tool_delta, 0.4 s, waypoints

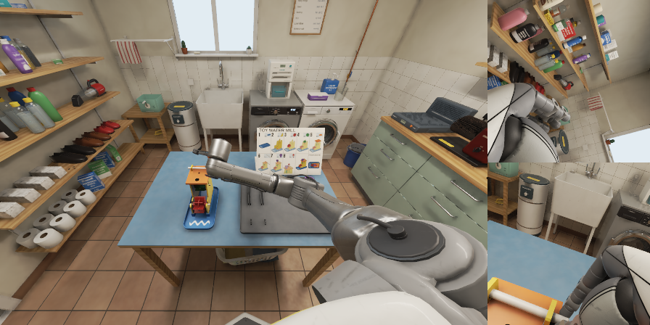R -161 549 598, -32 95 2, 6 0 100, 0, tips 17 39 134, 17 61 136, 7 48 70, -11 46 62. L -513 110 172, 34 -16 93, 89 -26 -37, 104, tips 9 10 133, 25 -112 135, 6 -113 135, -11 -113 131. Base. Head -26 41. Camera 1578, 0 65 76, 100 0 0

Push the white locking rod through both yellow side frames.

R500500501500500500501t500498500i500501500m500500500r500500500 L500500500500500500500 B500500500 E501500
